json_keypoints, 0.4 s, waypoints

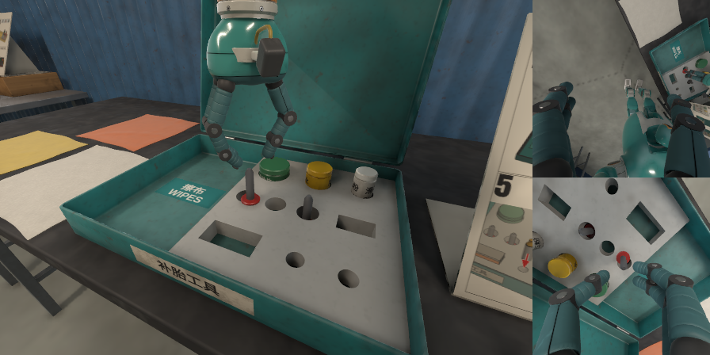R 433 -175 113, 1 1 -100, 17 98 1, 32, tips 0 -25 145, 12 24 146, -12 24 147. L 474 234 484, 0 0 -100, 0 -100 0, 126, tips 0 75 145, 12 -74 147, -12 -74 147. Base. Head -31 32. Camera 185 -47 242, 73 -44 -52, -52 -85 0
{"right": {"points": [432.6, -175.9, 233.2, 428.8, -200.6, 113.0, 437.8, -149.6, 113.4], "thumb": [0.0, -24.9, 145.3], "index": [11.5, 24.0, 146.3], "middle": [-11.5, 24.0, 146.6]}, "left": {"points": [474.1, 233.8, 603.8, 474.0, 160.5, 484.0, 473.9, 306.6, 483.7], "thumb": [0.0, 75.1, 145.4], "index": [11.5, -74.1, 146.5], "middle": [-11.5, -74.1, 146.5]}, "base": [0.0, 0.0, 0.000], "head": [-0.549, 0.550]}

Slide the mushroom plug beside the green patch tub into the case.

{"right": {"points": [431.8, -176.8, 229.8, 428.4, -200.9, 109.5, 437.3, -150.7, 110.0], "thumb": [0.0, -23.5, 145.3], "index": [11.5, 23.3, 146.3], "middle": [-11.5, 22.6, 146.6]}, "left": {"points": [473.9, 233.6, 603.7, 473.9, 160.3, 483.9, 473.7, 306.4, 483.6]}, "base": [0.0, -0.1, 0.000], "head": [-0.547, 0.550]}
